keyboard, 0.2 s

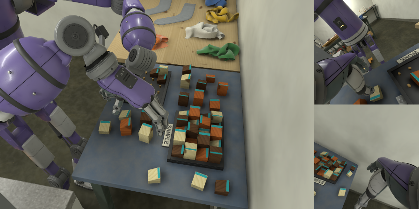R -44 422 379, 0 100 0, 94 0 -34, 96, tips 15 -12 123, 21 106 124, 4 106 125, -13 107 122. L -151 640 671, 0 100 1, 99 0 -14, 51, tips 15 -14 124, 24 -80 125, 7 -80 125, -10 -40 66. Base. Camera 730, -1 71 70, 100 1 0

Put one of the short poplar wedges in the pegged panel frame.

L> a26 f1 s44 q1
